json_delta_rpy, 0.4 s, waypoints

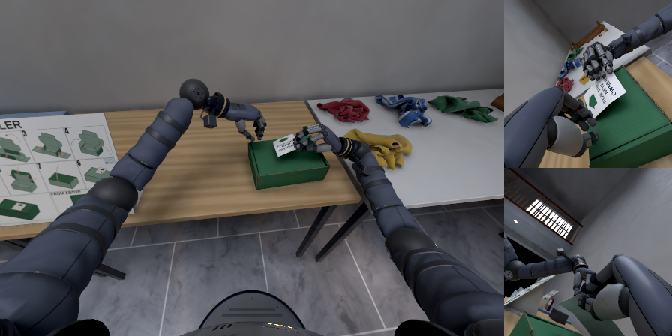R 553 -144 925, -6 96 -27, 5 28 96, 0, tips 16 40 125, 22 51 126, 4 52 124, -12 52 121, -27 49 109. L 596 -11 925, 7 -29 -96, -23 93 -30, 6, tips 15 -37 124, 21 -57 125, 4 -57 125, -13 -58 121, -28 -60 109. Base. Head 0 49. Camera 129 0 1303, 66 0 -75, 0 -100 0

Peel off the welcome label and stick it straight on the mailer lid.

{"right": {"position": {"x": -3.2, "y": -5.9, "z": -19.6}, "rotation": {"roll": -0.1, "pitch": -0.3, "yaw": 0.2}, "thumb": {"thumb_x": 1.2, "thumb_y": 11.2, "thumb_z": -3.6}, "index": {"index_x": -1.8, "index_y": -10.1, "index_z": -3.8}, "middle": {"middle_x": 0.2, "middle_y": -1.1, "middle_z": -0.5}, "ring": {"ring_x": 0.3, "ring_y": -1.8, "ring_z": -0.7}, "little": {"little_x": 0.1, "little_y": 0.0, "little_z": 0.0}}, "left": {"position": {"x": 7.6, "y": -55.9, "z": -17.0}, "rotation": {"roll": -1.6, "pitch": -0.7, "yaw": -3.5}, "thumb": {"thumb_x": 0.1, "thumb_y": 0.3, "thumb_z": 0.1}, "index": {"index_x": 0.0, "index_y": -0.1, "index_z": 0.0}, "middle": {"middle_x": 0.0, "middle_y": -0.2, "middle_z": 0.1}, "ring": {"ring_x": 0.0, "ring_y": -0.1, "ring_z": 0.5}, "little": {"little_x": 0.1, "little_y": 0.0, "little_z": 0.0}}}
